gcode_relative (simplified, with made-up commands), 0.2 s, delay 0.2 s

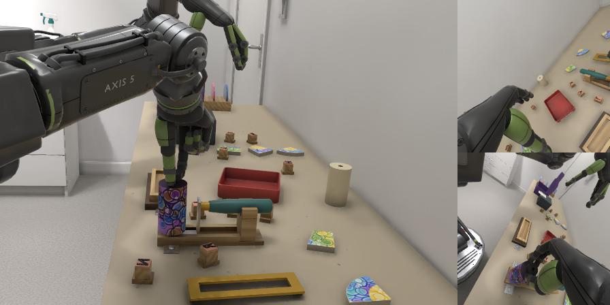R 424 -23 118, -1 0 -100, -12 99 0, 18, tips 15 30 124, 24 62 125, 6 64 125, -10 43 56, -22 42 51. L 414 252 261, 0 0 -100, -100 0 0, 96, tips 15 12 123, 21 -106 124, 4 -106 125, -13 -107 122, -28 -104 102. Base. Camera 615 -640 358, -16 94 -30, 98 19 6

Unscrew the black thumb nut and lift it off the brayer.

T1 G91 G1 X0.1 Y0.1 Z0.1 A-0.1 B0.2 C23.8 S3.2
